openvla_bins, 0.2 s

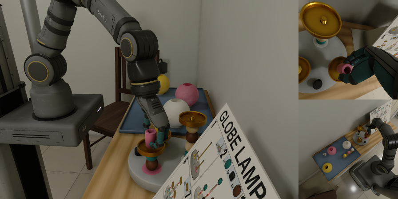R 6 89 534, -21 71 67, 52 66 -54, 25, tips 12 20 104, 19 57 106, 3 57 105. Base. Camera 410, -3 -93 -38

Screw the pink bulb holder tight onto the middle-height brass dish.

127 128 128 131 203 158 32 128 128 128 128 127 127 128 128 128 128 128 128
